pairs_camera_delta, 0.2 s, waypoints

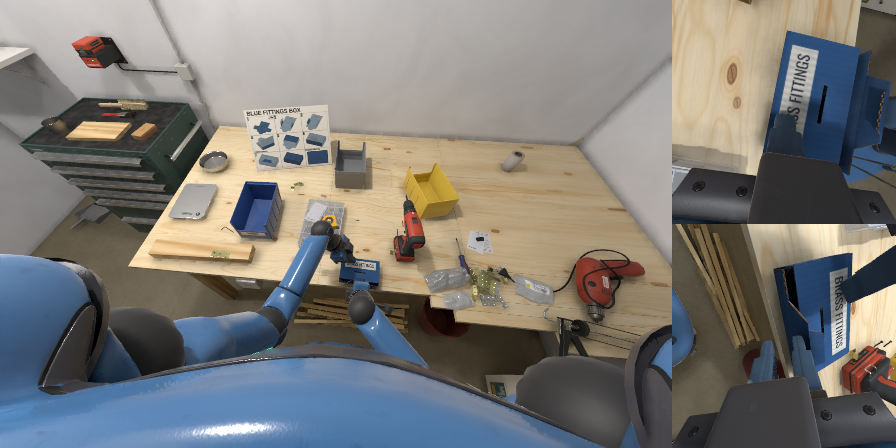R 84 239 820, 7 5 100, 12 -99 4, 21. L 62 142 889, 48 53 70, -11 83 -54, 0. Base. Camera 1685, 0 -56 -83

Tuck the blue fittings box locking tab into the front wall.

R: position x=+2 y=-16 z=+10 rotation rx=+0.1 ry=+0.1 rz=+0.0 grip=+1 | L: position x=-1 y=+4 z=+4 rotation rx=-0.3 ry=-0.3 rz=+0.3 grip=+3 | base forward=+0 left=+0 turn_left=+0.0
